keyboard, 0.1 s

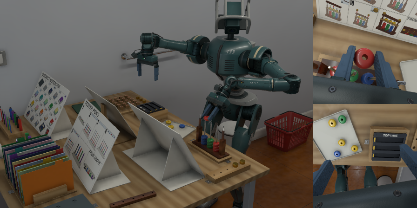R -51 688 2059, 1 100 0, -76 0 65, 110. L 244 800 1758, -58 70 -42, -59 0 81, 32. Base. Camera 994, 0 38 92, 100 1 0

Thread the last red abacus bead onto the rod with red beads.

L> d12 s7 q1 x8
